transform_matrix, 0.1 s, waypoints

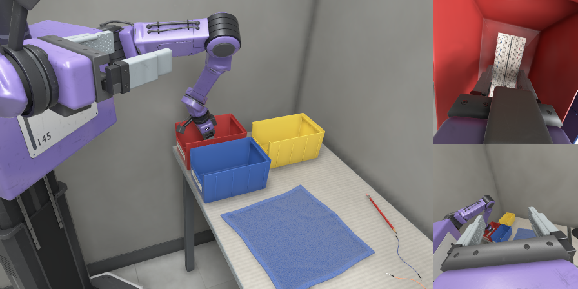R 398 -102 645, 21 98 -7, 98 -21 0, 94. L 233 545 51, 22 22 -95, 71 -71 0, 54. Camera 660 -450 801, -31 76 -57, 92 40 4
right matrix: 0.014 0.978 0.208 0.398 0.069 -0.208 0.976 -0.102 0.998 0.000 -0.071 0.645; gripper: 0.094
left matrix: 0.671 0.709 0.216 0.233 0.673 -0.705 0.222 0.545 0.310 -0.003 -0.951 0.051; gripper: 0.054

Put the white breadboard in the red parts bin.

right matrix: 0.014 0.978 0.208 0.398 0.068 -0.208 0.976 -0.103 0.998 0.001 -0.070 0.645
left matrix: 0.671 0.709 0.217 0.233 0.673 -0.706 0.221 0.544 0.310 -0.002 -0.951 0.026; gripper: 0.044
